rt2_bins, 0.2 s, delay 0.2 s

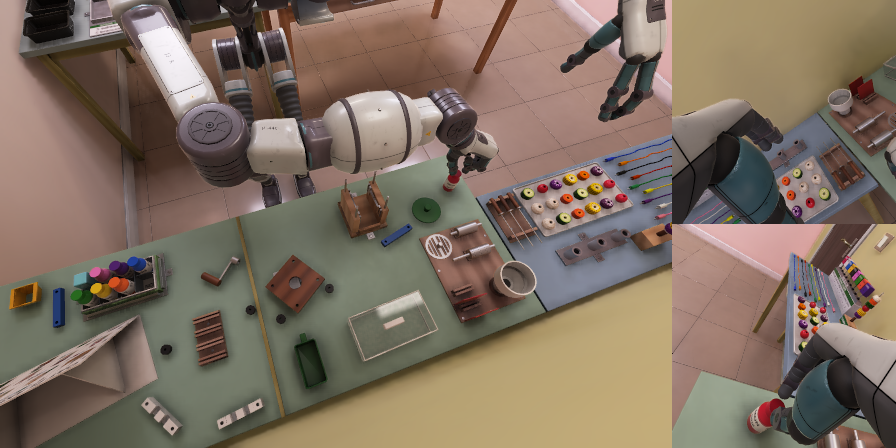R 588 469 94, 0 0 -100, 19 98 0, 4, tips 21 41 153, 24 76 154, 9 54 88. L 599 660 324, 0 0 -100, -100 0 0, 119, tips 22 14 152, 30 -130 154, 6 -130 154. Base. Camera 957 13 767, -41 12 -91, 27 96 0

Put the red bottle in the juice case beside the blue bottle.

0 127 128 130 128 128 128 216 128 128 128 128 128 128 128 128 129 128 128 128 128 128 128 0 128 128 128 128 128 128 128 128 128 128 128 128
